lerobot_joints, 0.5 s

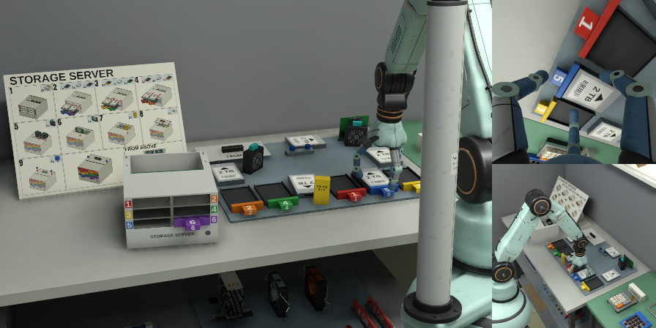R joints 23 25 117 6 31 -10, 382 -172 50, 0 0 -100, 95 -31 0, 88, tips 0 -52 146, 45 26 147, -45 26 146. Torso joints 284. Base. Camera -618 955 763, 74 -53 -43, -57 -82 2
{"j1.pos": 23.4, "j2.pos": 25.1, "j3.pos": 117.3, "j4.pos": 5.9, "j5.pos": 30.9, "j6.pos": -10.0, "grip.pos": 62, "thumb_x.pos": 0.0, "thumb_y.pos": -51.9, "thumb_z.pos": 146.5, "index_x.pos": 44.9, "index_y.pos": 25.9, "index_z.pos": 146.8, "middle_x.pos": -45.2, "middle_y.pos": 26.2, "middle_z.pos": 146.3, "t1.pos": 283.9, "forward.pos": 0.0, "left.pos": 0.0, "turn_left.pos": 0.0}

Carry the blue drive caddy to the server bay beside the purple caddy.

{"j1.pos": 23.4, "j2.pos": 27.0, "j3.pos": 117.0, "j4.pos": 6.3, "j5.pos": 29.4, "j6.pos": -10.6, "grip.pos": 62, "thumb_x.pos": 0.0, "thumb_y.pos": -51.6, "thumb_z.pos": 146.1, "index_x.pos": 44.6, "index_y.pos": 25.6, "index_z.pos": 146.8, "middle_x.pos": -45.2, "middle_y.pos": 26.1, "middle_z.pos": 146.3, "t1.pos": 284.0, "forward.pos": 0.0, "left.pos": 0.0, "turn_left.pos": 0.0}
